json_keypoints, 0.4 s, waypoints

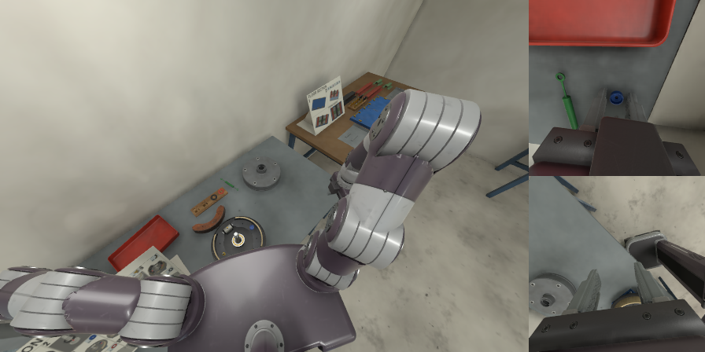R 261 -359 312, 0 -1 -100, -100 8 0, 54. L 212 621 16, 0 0 -100, -86 -51 0, 33. Base. Camera 12 -17 911, 57 -15 -81, -25 -97 0
{"right": {"points": [261.3, -358.4, 431.7, 298.3, -361.9, 311.7, 224.3, -356.1, 311.6]}, "left": {"points": [211.5, 620.8, 135.7, 189.1, 607.7, 15.6, 234.7, 634.5, 15.8]}, "base": [0.0, 0.0, 0.000]}

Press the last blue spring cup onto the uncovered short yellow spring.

{"right": {"points": [261.6, -358.1, 431.7, 298.6, -361.5, 311.7, 224.7, -355.8, 311.7]}, "left": {"points": [212.2, 621.1, 138.4, 200.5, 614.2, 18.4, 224.6, 628.3, 18.5]}, "base": [0.0, 0.1, 0.000]}
